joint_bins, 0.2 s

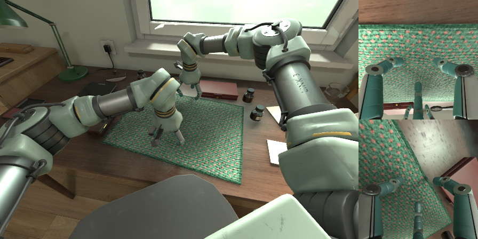R joints 107 32 -125 69 -102 81 -70, 643 -319 806, 15 -13 -98, -20 -98 10, 71, tips 0 -43 146, 37 22 147, -38 21 146. L joints 83 -3 -81 96 -145 116 137, 432 -138 808, 15 -12 -98, 20 98 -9, 71, tips 0 44 147, 37 -22 147, -37 -22 147. Torso joints 214. Base. Head -23 46. Camera 101 -33 1251, 64 -27 -72, -39 -92 0

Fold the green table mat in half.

128 128 128 128 128 128 128 127 128 128 128 128 128 128 128 128 128 128 128 127 128 129 127 128 128 128 128 128 128 128 128 128 128 128 128 128 128 128 128 128
